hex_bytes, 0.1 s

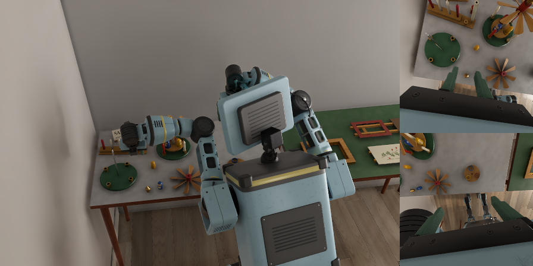R 116 1066 1355, 0 100 0, 96 0 28, 110. L -325 1218 1287, -3 91 41, 100 0 8, 38. Base. Camera 1462, -2 65 76, 100 3 0

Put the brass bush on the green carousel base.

8008008008008008000008DB7CF91F7D286E80DA6B800800800
